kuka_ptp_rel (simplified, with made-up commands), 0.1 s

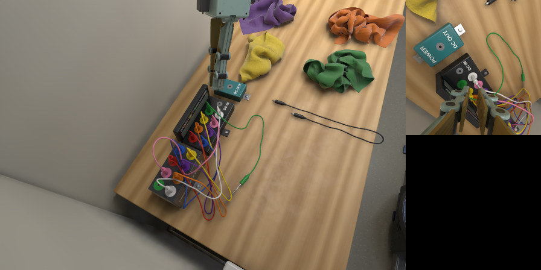R joints -1 65 53 31 68 -60, 1057 185 146, -5 47 -88, -73 58 35, 16. Torso joints 183. Base. Camera 825 552 615, 34 -36 -87, -87 -47 -14

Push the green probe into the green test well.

PTP_REL {A1 0.17, A2 0.32, A3 0.37, A4 2.09, A5 1.69, A6 6.52}
GRIP(20.2)
